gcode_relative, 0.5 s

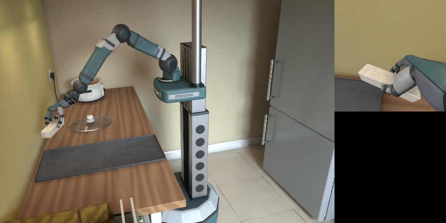R 725 220 142, 19 48 -86, 95 -31 4, 20, tips 15 25 124, 15 77 125, 6 45 63. Base. Camera 437 1579 711, -20 -90 -38, -97 24 -4

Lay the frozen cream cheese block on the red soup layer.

G91 G1 X-19.4 Y-117.7 Z20.9 A-0.1 B-0.3 C-9.4 S5.0
